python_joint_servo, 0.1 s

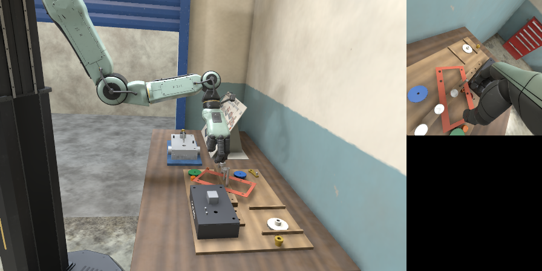R joints -25 19 83 -24 -99 79, 597 166 952, -11 19 -98, 50 -84 -22, 57, tips 20 20 149, 30 96 150, 8 96 150, -14 48 80. Torso joints 824. Base. Camera 748 -782 1343, -20 92 -32, 97 23 7
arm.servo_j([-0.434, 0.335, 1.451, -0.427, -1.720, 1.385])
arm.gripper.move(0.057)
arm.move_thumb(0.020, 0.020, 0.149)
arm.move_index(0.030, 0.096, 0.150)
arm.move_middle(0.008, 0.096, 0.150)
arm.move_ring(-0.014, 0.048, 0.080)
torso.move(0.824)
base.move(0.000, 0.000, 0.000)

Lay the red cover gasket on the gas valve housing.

arm.servo_j([-0.440, 0.306, 1.498, -0.454, -1.617, 1.171])
arm.gripper.move(0.040)
arm.move_thumb(0.020, 0.028, 0.149)
arm.move_index(0.030, 0.085, 0.150)
arm.move_middle(0.008, 0.085, 0.150)
